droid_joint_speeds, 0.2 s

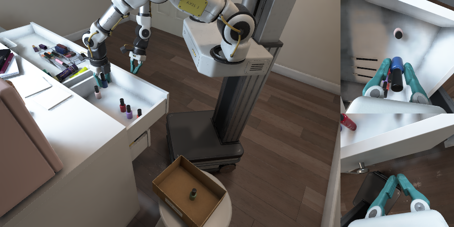R joints 13 51 19 125 -17 -12 -31, 411 -83 682, 30 30 -91, 71 -71 0, 0. L joints -6 59 12 77 -14 45 -23, 540 59 727, 0 0 -100, -71 -71 0, 26. Torso joints 561. Camera 376 801 1252, -13 -70 -71, -99 14 4

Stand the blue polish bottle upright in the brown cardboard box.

[0.00, 0.00, 0.00, 0.00, 0.00, 0.00, 0.00, 1.00, 0.23, -0.34, -0.01, 0.62, -0.01, -0.28, -0.13, 1.00, 0.000]
